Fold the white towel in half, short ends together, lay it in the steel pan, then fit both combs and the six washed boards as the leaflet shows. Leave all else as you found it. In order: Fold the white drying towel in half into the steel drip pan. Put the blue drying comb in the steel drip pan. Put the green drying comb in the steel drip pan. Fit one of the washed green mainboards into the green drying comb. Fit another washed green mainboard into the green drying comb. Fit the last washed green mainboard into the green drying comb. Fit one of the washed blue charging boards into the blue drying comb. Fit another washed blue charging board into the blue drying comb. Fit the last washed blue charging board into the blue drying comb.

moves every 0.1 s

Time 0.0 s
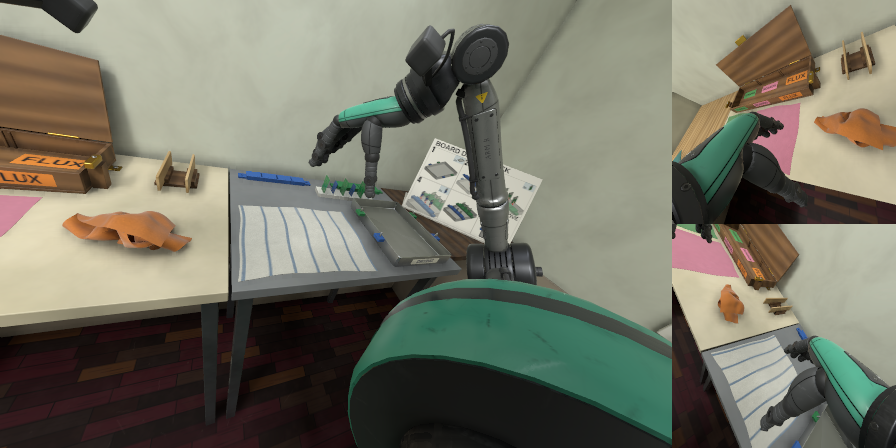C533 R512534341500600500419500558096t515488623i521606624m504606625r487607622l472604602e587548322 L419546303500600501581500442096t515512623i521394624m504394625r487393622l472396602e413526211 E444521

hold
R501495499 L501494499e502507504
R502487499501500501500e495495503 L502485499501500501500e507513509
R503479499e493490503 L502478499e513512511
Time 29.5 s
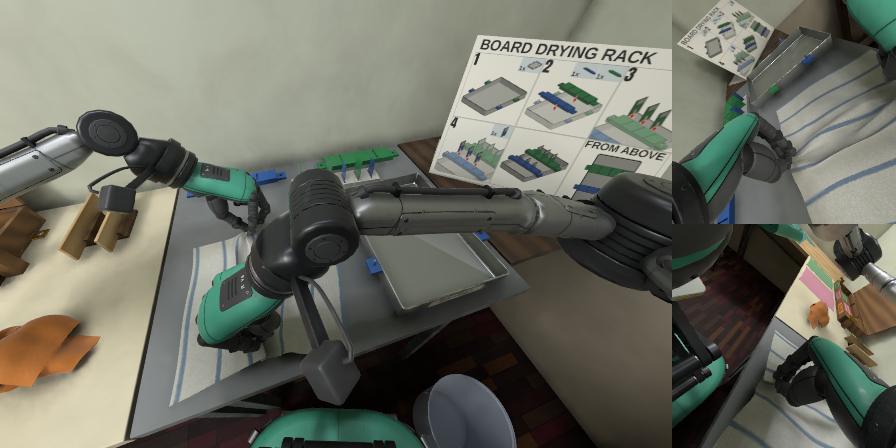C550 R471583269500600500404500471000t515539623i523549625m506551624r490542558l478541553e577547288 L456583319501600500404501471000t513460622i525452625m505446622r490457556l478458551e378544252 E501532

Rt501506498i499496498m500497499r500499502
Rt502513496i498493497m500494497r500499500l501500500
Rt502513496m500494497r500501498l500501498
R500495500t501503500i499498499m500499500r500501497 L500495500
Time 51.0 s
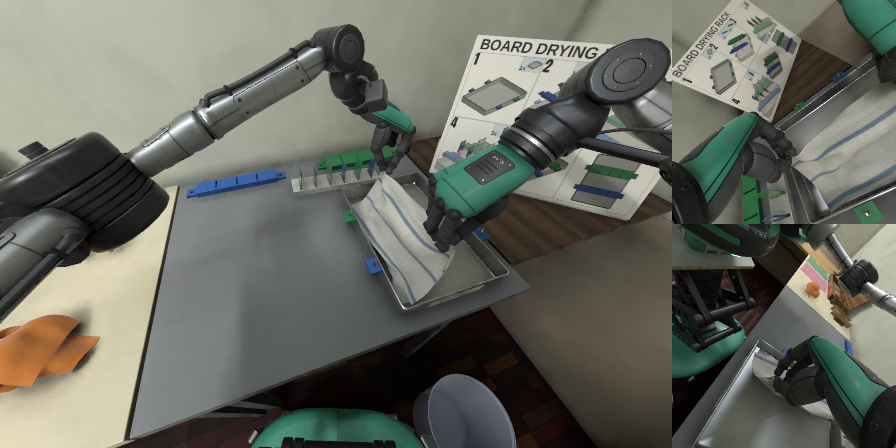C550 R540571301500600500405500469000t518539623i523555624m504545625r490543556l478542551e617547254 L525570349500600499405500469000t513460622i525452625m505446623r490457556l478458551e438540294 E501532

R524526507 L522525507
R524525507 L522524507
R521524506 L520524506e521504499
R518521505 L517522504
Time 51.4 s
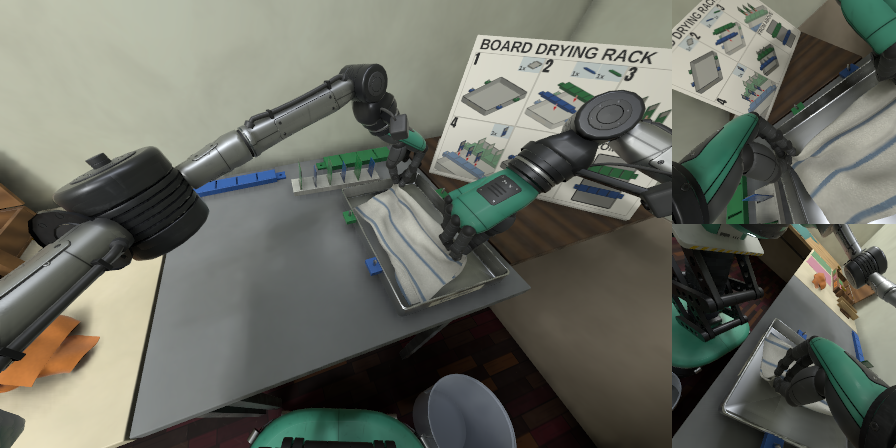C550 R549581304500600500405500469000t518539623i523555624m504545625r490543556l478542551e620548249 L533580352500600499405500469000t513460622i525452625m505446623r490457556l478458551e448543293 E501532

R512515503e503498495 L511515503
R506509501e501497498 L505509502
hold
L500500500
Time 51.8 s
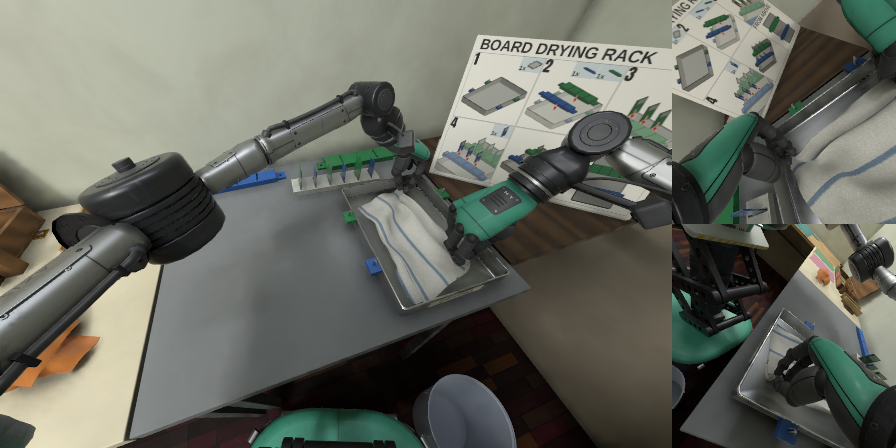C550 R554587305500600500405500469000t518539623i523555624m504545625r490543556l478542551e621548247 L537586354500600500405500469000t513460622i525452625m505446623r490457556l478458551e452544293 E501532

hold
hold
R498497500 L498496499
R495494499 L496492498
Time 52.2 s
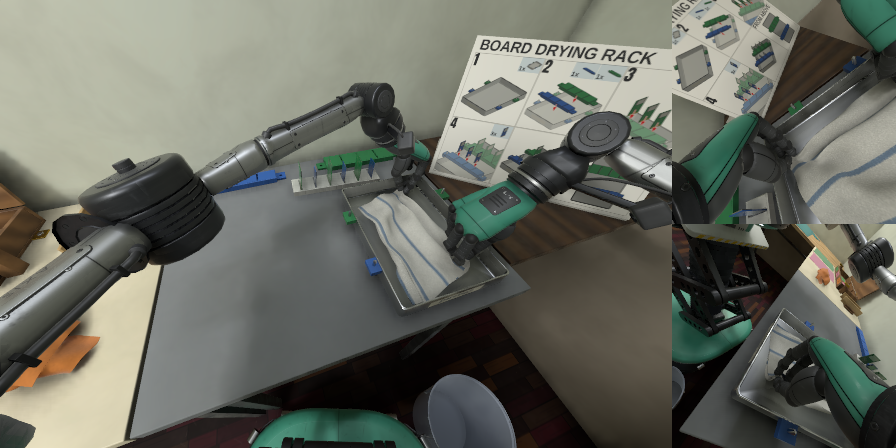C550 R553587305500600500405500469000t518539623i523555624m504545625r490543556l478542551e621548247 L537586353500600500405500469000t513460622i525452625m505446623r490457556l478458551e451545293 E501532

R491489498 L493486497501499500500
R488484497 L489481497
R482479495 L484475495500500500500
R477476493499499500500 L479473493
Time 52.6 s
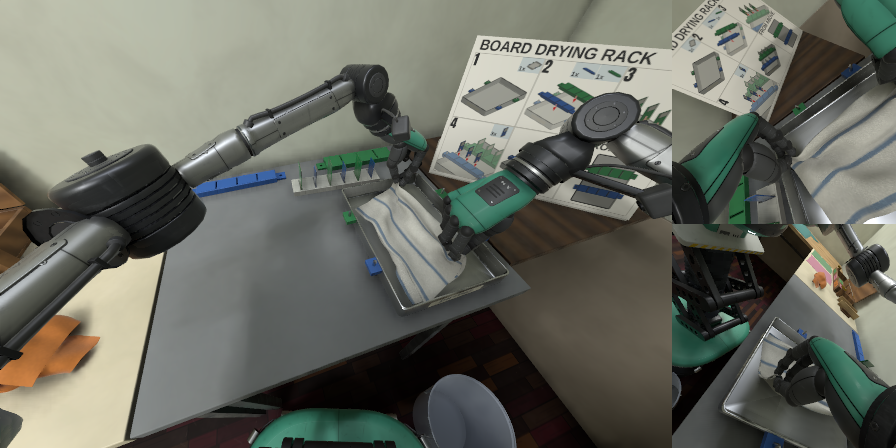C550 R549582304500600500405500469000t518539623i523555624m504545625r490543556l478542551e620548250 L534580352500600501405500468000t513460622i525452625m505446623r490457556l478458551e445542294 E501532

R475475492 L475472491
R474475491 L474472491
R475475491 L474472492
R475475492 L475473492
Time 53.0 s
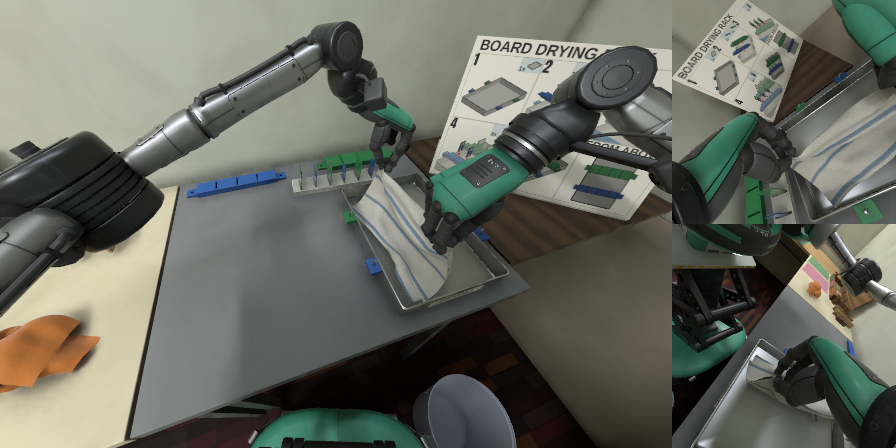C550 R537570300500600500405500468000t518539623i523555624m504545625r490543556l478542551e616547257 L522566348500600501405500468000t513460622i525452625m505446623r490457556l478458551e434539293 E501532

R478475493 L478473492e481488498
R481476494e492492514 L481474494e485487498
R484476495 L485475495e489488498
R487477495500500501500 L487475495
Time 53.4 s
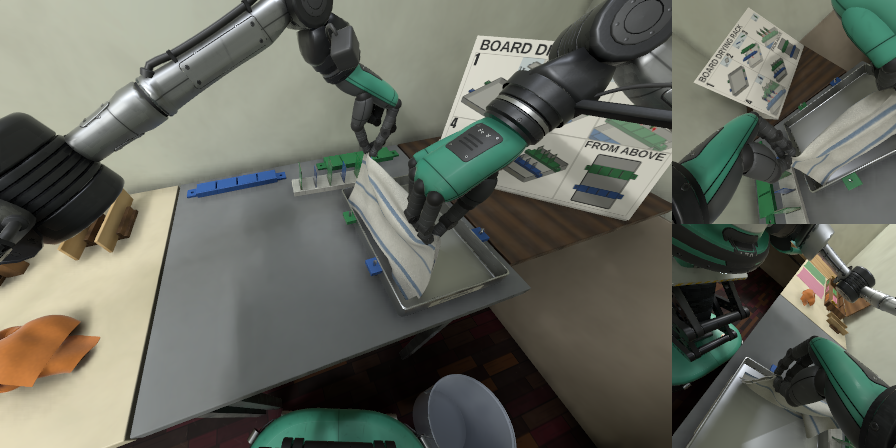C550 R529559297501600500405501468000t518539623i523555624m504545625r490543556l478542551e612545264 L513555345500600501405500468000t513460622i525452625m505446623r490457556l478458551e427534292 E501532

R489479496 L489477496
R490481497 L490480497
R492486497 L493486498
R495491498 L496490499
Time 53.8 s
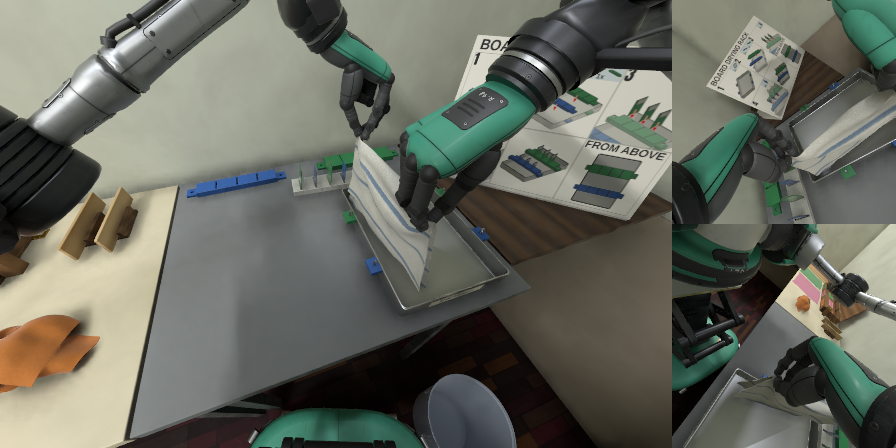C550 R525551296500600500405500468000t518539623i523555624m504545625r490543556l478542551e609542268 L509547344500600501405500468000t513460622i525452625m505446623r490457556l478458551e424531292 E501532

R498495499 L499495499
R500498500
hold
hold
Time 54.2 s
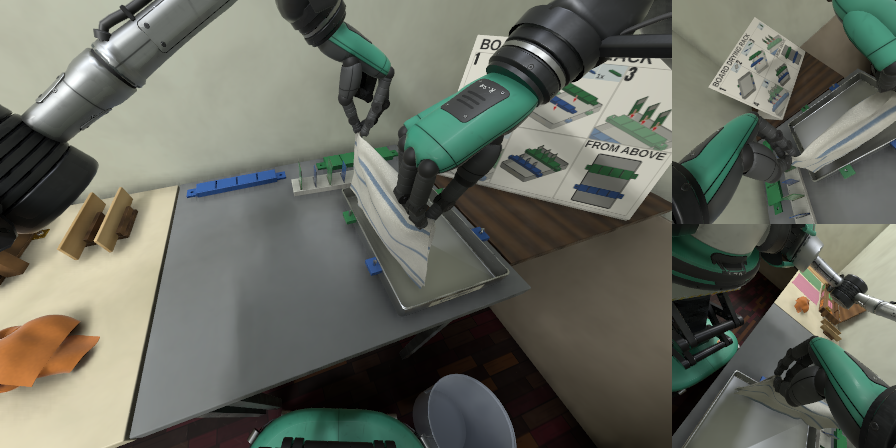C550 R524550296500600500405500468000t518539623i523555624m504545625r490543556l478542551e608542268 L509546344500600501405500468000t513460622i525452625m505446623r490457556l478458551e424530291 E501532

hold
hold
hold
hold
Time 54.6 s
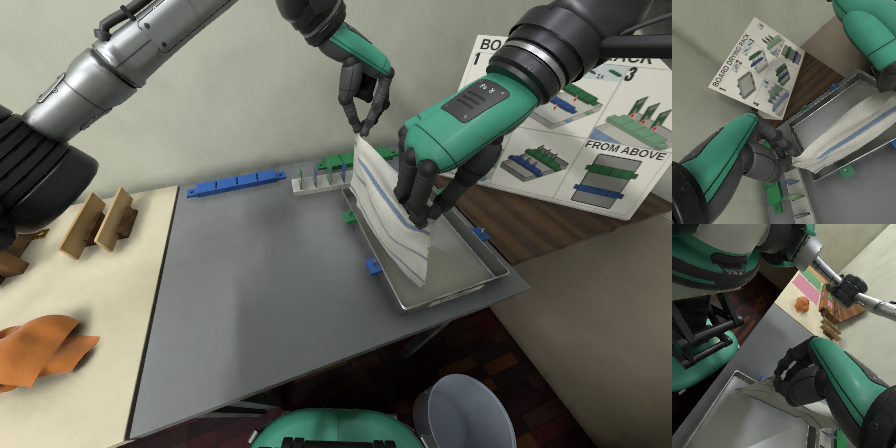C550 R524550296500600500405500468000t518539623i523555624m504545625r490543556l478542551e608542268 L509546344500600501405500468000t513460622i525452625m505446623r490457556l478458551e424530292 E501532

hold
hold
hold
hold
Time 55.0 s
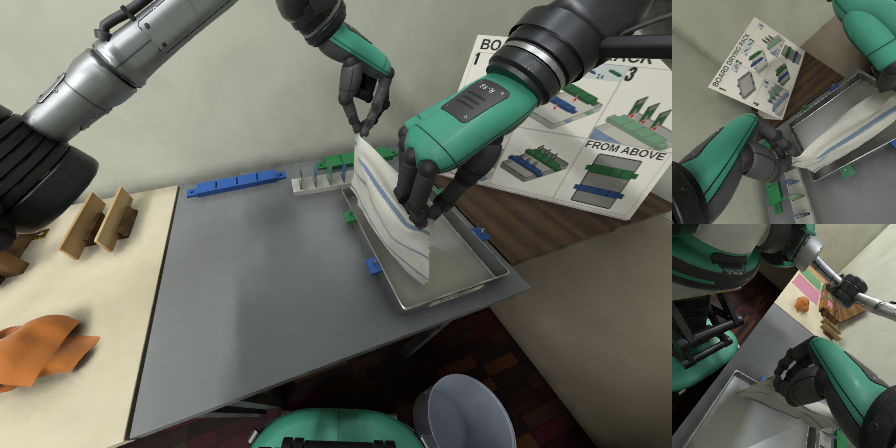C550 R524550296500600500405500468000t518539623i523555624m504545625r490543556l478542551e608542268 L509546344500600501405500468000t513460622i525452625m505446623r490457556l478458551e424530292 E501532

hold
hold
hold
hold
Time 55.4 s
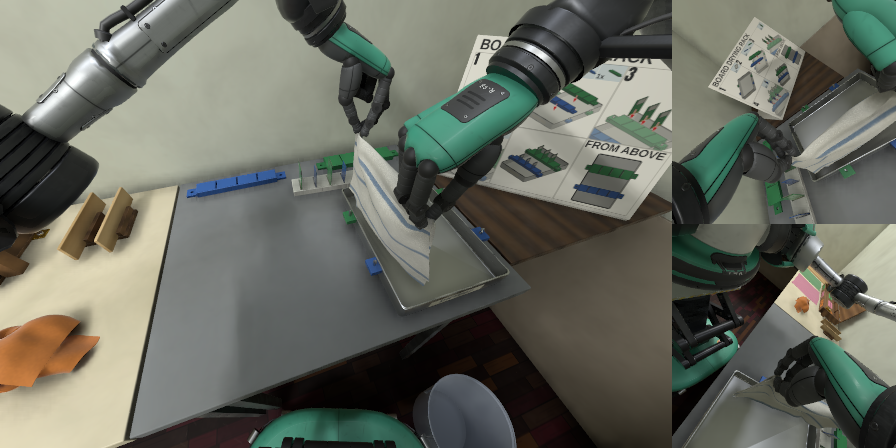C550 R524550296500600500405500468000t518539623i523555624m504545625r490543556l478542551e608542268 L509546344500600501405500468000t513460622i525452625m505446623r490457556l478458551e424530292 E501532

hold
hold
hold
hold
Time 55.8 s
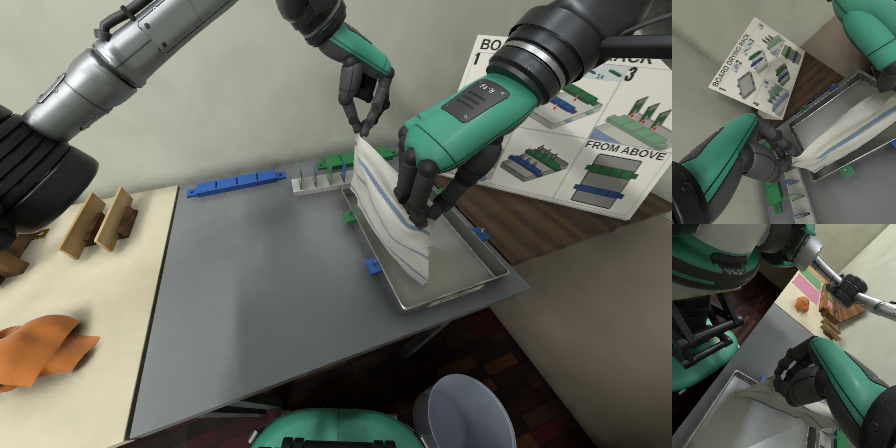C550 R524550296500600500405500468000t518539623i523555624m504545625r490543556l478542551e608542268 L509546344500600501405500468000t513460622i525452625m505446623r490457556l478458551e424530292 E501532

hold
hold
hold
hold
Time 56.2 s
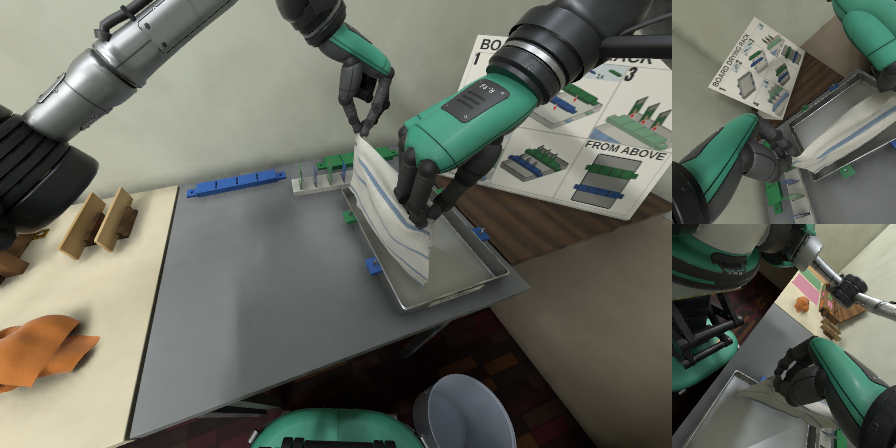C550 R524550296500600500405500468000t518539623i523555624m504545625r490543556l478542551e608542268 L509546344500600501405500468000t513460622i525452625m505446623r490457556l478458551e424530292 E501532

hold
hold
R499500499 L499500499
R498501498
R496502497 L498499498
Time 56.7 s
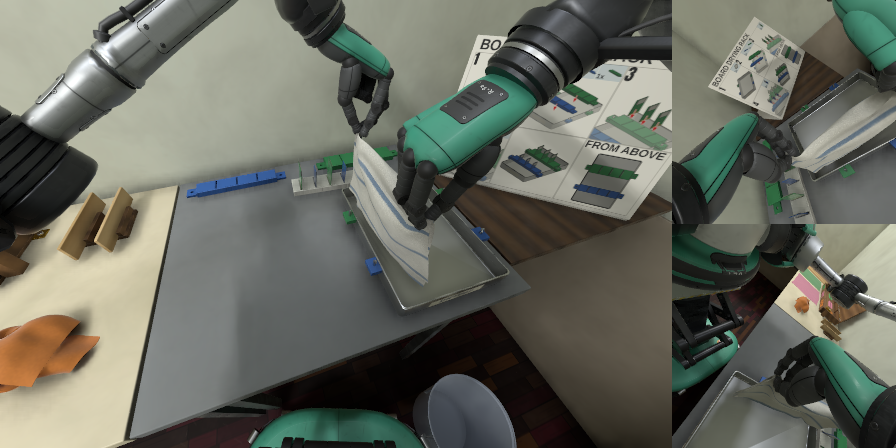C550 R524551295500600500405500468000t518539623i523555624m504545625r490543556l478542551e608542268 L509546344500600501405500468000t513460622i525452625m505446623r490457556l478458551e424531291 E501532

R494502496 L497499497
R494502495500501500500 L497499496
R494503495 L497500497499500500500
R495504496 L497500497
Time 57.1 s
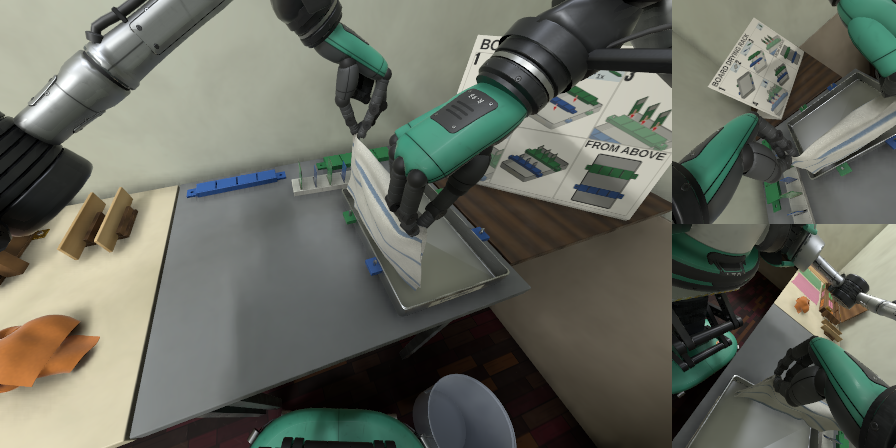C550 R521552294500600500405500469000t518539623i523555624m504545625r490543556l478542551e608543269 L508546342500600500405500468000t513460622i525452625m505446623r490457556l478458551e423531291 E501532

R495504496 L497499497
R497506497
R500508499 L500500499
R504507501 L504502501
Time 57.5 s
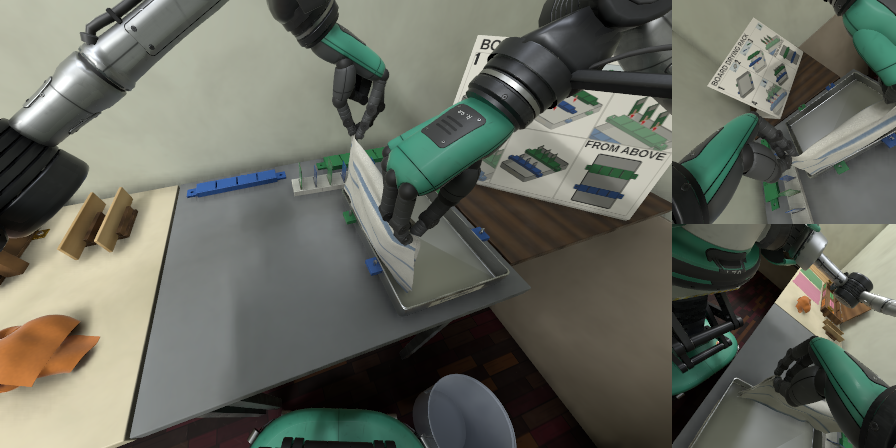C550 R520554293500600500405500469000t518539623i523555624m504545625r490543556l478542551e608544268 L507546342500600500405500468000t513460622i525452625m505446623r490457556l478458551e422531291 E501532

R508505503 L508505502
R512503504 L511507503
R514503504 L512508504
R513503503 L512508504
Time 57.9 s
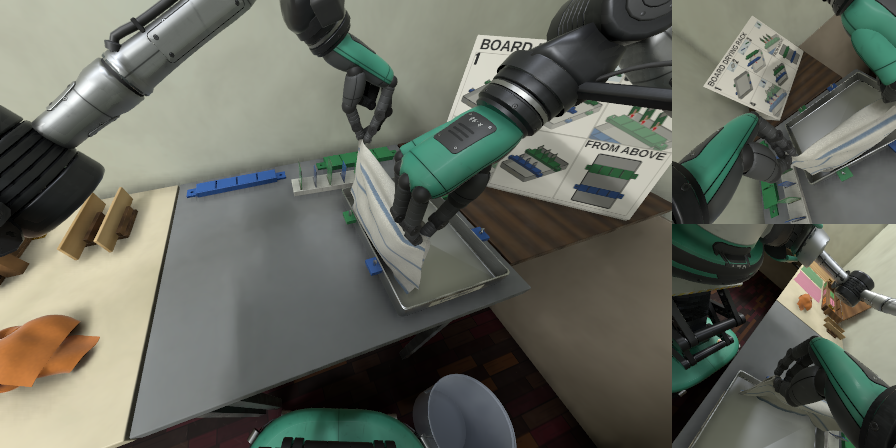C550 R525557294500600500405500469000t518539623i523555624m504545625r490543556l478542551e610545265 L511549343500600500405500468000t513460622i525452625m505446623r490457556l478458551e425532292 E501532

R513504504 L512508504
R513507504501500499500 L509511503
R514511504 L505514502
R514515505e508500488 L506517502
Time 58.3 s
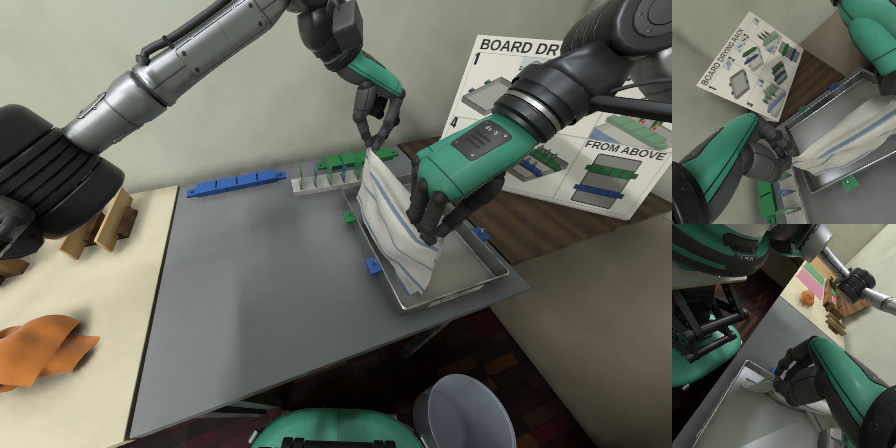C550 R530560296500600501405500469000t518539623i523555624m504545625r490543556l478542551e613545261 L515554344500600499405500468000t513460622i525452625m505446623r490457556l478458551e428534293 E501532

R515517505 L510518503
R517518505 L515522505
R518520506 L519524507
R519521507 L522524507
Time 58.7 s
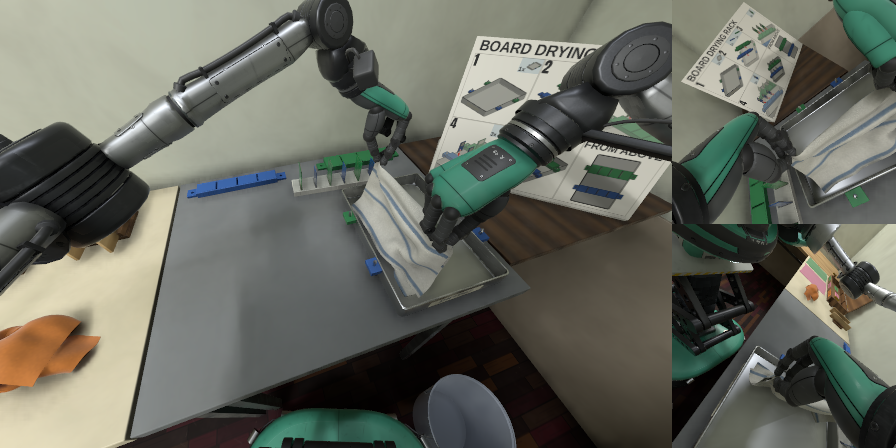C550 R537568299500600500405500469000t518539623i523555624m504545625r490543556l478542551e617546256 L521563347500600499405500469000t513460622i525452625m505446623r490457556l478458551e433538293 E501532

R519521506 L522525507e519505502
R519520506 L521524507
R519520506 L521523508
R519520506 L521524508
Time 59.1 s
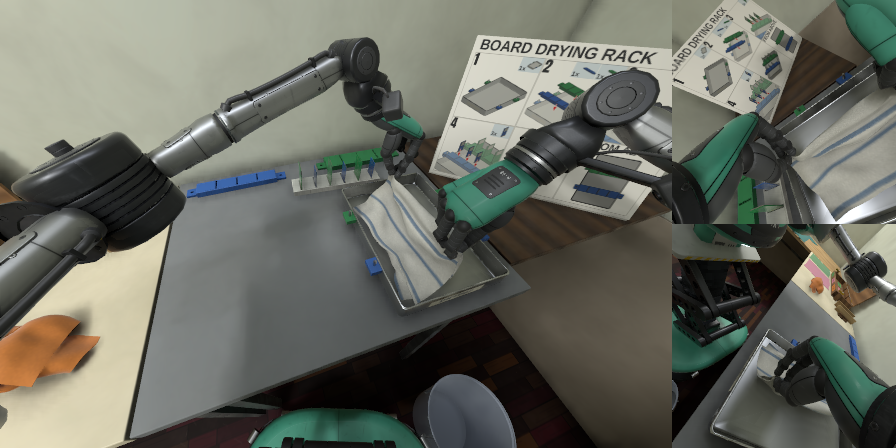C550 R546577302500600500405500469000t518539623i523555624m504545625r490543556l478542551e619547250 L530574350500600499405500469000t513460622i525452625m505446623r490457556l478458551e443540294 E501532

R518520506 L521525507
R515519505 L517523505
R511516503 L513519504
R507511502 L508514502
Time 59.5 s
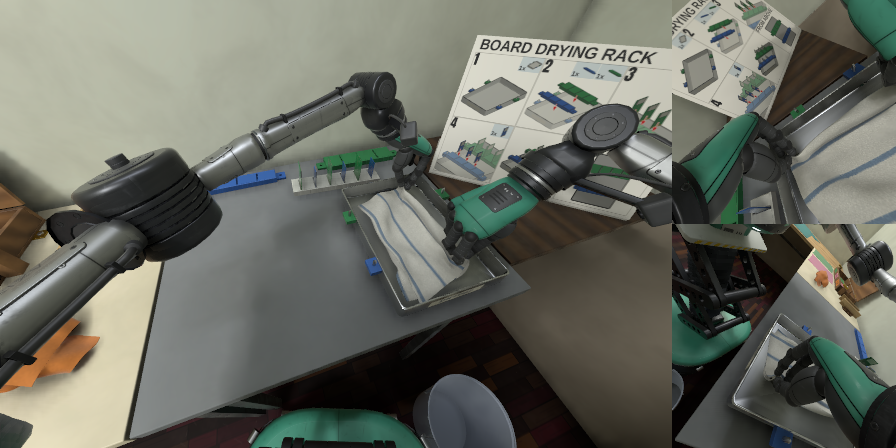C550 R552585304500600500405500469000t518539623i523555624m504545625r490543556l478542551e621548247 L538584353500600499405499469000t513460622i525452625m505446623r490457556l478458551e452544293 E501532

R503507501 L504508501
R501503500 L501504501
L500501500
hold
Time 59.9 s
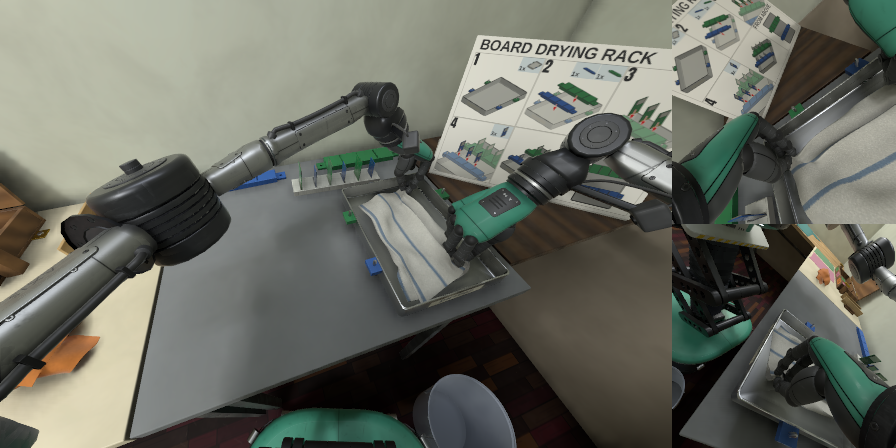C550 R553587304500600500405500469000t518539623i523555624m504545625r490543556l478542551e621548247 L539586353500600499405500468000t513460622i525452625m505446623r490457556l478458551e453545293 E501532

hold
hold
hold
hold
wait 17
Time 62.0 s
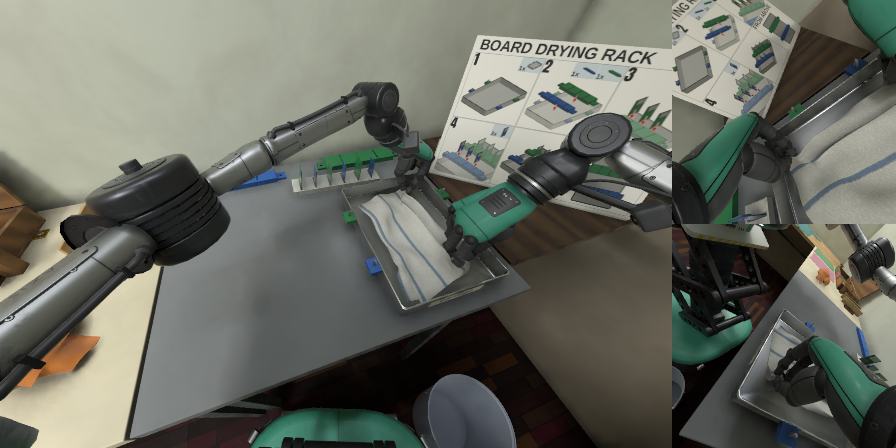C550 R553587304500600500405500469000t518539623i523555624m504545625r490543556l478542551e621548247 L539586353500600500405500468000t513460622i525452625m505446623r490457556l478458551e453545293 E501532

R501498500 L501497500
R501495500 L501494500
R502490501 L502489501
R503486501 L504484501
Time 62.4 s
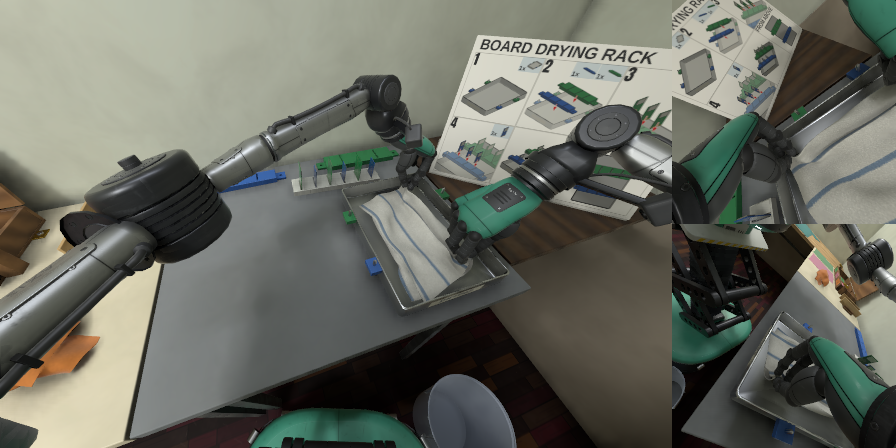C550 R554584305500600501405500469000t518539623i523555624m504545625r490543556l478542551e621548247 L540583354500600499405500468000t513460622i525452625m505446623r490457556l478458551e454544293 E501532

R503481502 L505478501501500500500e503483501
R504477502499499500500e500493505 L504475501e502478502
R503474501 L503472501e503475501
R502473500 L503471501e505474499
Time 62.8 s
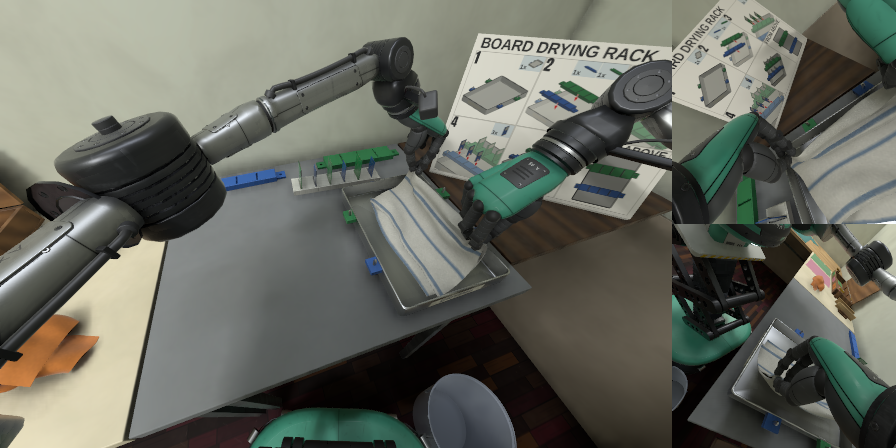C550 R555574305500600500405500468000t518539623i523555624m504545625r490543556l478542551e621545248 L542572354500600500405500468000t513460622i525452625m505446623r490457556l478458551e456535293 E501532

R501473500 L502469501e505473498
R502473500 L502470500e506475497
R502473501 L502471501e508479496
R501473501 L503471501
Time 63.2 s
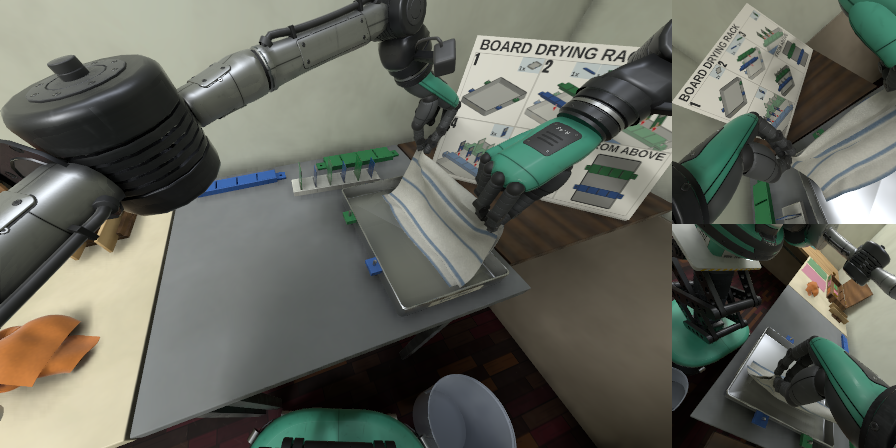C550 R556563306500600500405500468000t518539623i523555624m504545625r490543556l478542551e620543251 L542559355500600500405500468000t513460622i525452625m505446623r490457556l478458551e459524292 E501532

R501473500 L502471500
R502474500 L502471500
R501477500 L502474501
R501481500 L502479500
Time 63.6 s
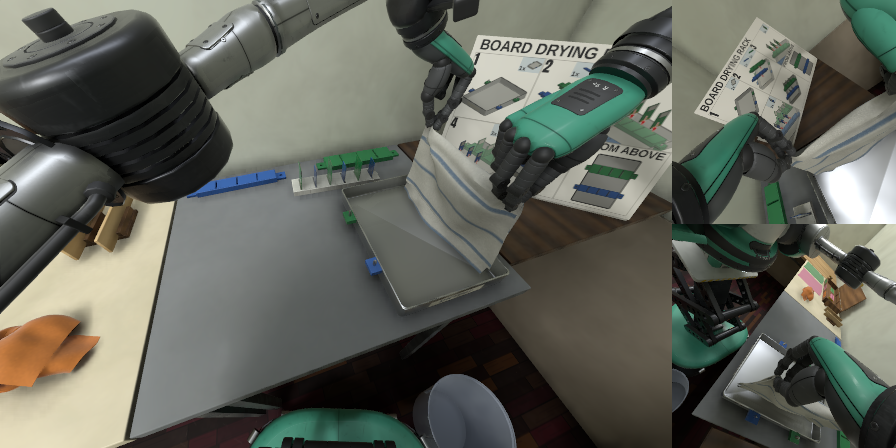C550 R557552306500600500405500468000t518539623i523555624m504545625r490543556l478542551e619541254 L543548355500600500405500469000t513460622i525452625m505446623r490457556l478458551e464519290 E501532

R501487500 L501486500
R500492500 L500491500
L500496500
R500498500
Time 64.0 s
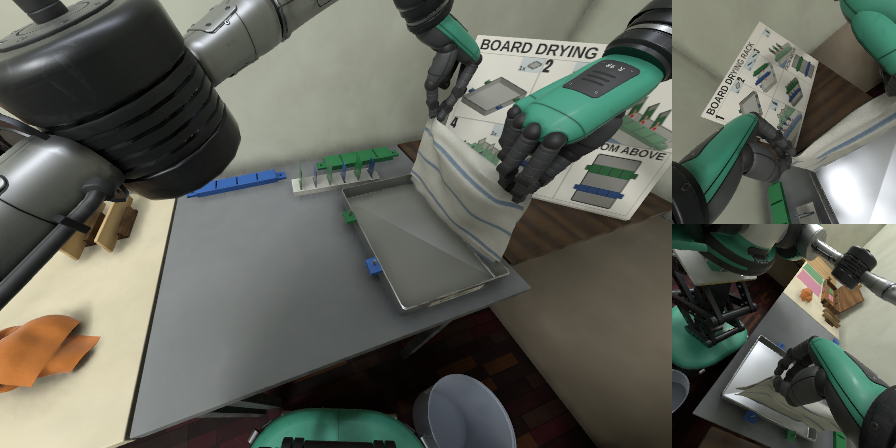C550 R557550306501600500405500468000t518539623i523555624m504545625r490543556l478542551e618540256 L544545355500600500405500469000t513460622i525452625m505446623r490457556l478458551e467517289 E501532

L500500500
hold
hold
hold
